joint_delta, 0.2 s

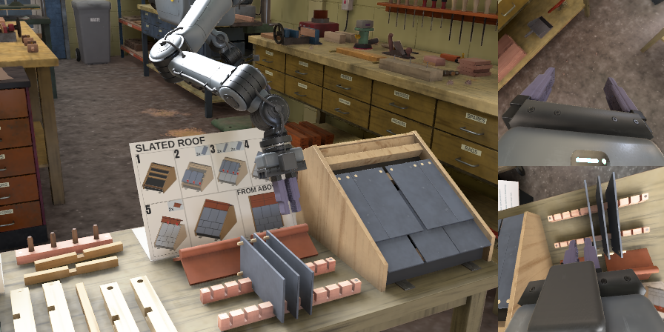R joints -51 20 78 84 -57 -37 89, -67 -784 179, 5 -43 -90, -100 -1 -5, 16. L joints -3 74 -38 102 -15 -2 -147, 428 383 140, 55 -38 -74, -75 -61 -25, 94. Torso joints 544. Base. Camera -597 -1732 671, 39 85 -35, 91 -41 1

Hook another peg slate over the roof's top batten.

R500480462467600514411500 L501500500500499500500500 B500500500
